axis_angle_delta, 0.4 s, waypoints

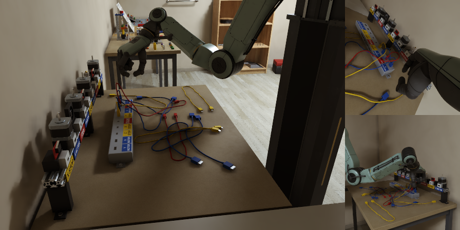R 457 -357 105, 18 4 -98, 93 32 18, 8, tips 22 37 128, 24 75 131, 8 52 90, -13 48 80. Base. Camera 678 674 434, -32 -84 -43, -93 36 -1

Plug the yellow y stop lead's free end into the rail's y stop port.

position: 0.6 -1.8 -1.1; rotation: 0.22 0.05 -0.97 27.9; gripper: 0.7; thumb: 0.0 0.0 0.0; index: 0.0 0.0 0.0; middle: 0.0 0.0 0.0; ring: 0.0 0.0 0.0
base: 0.0 0.0 0.0
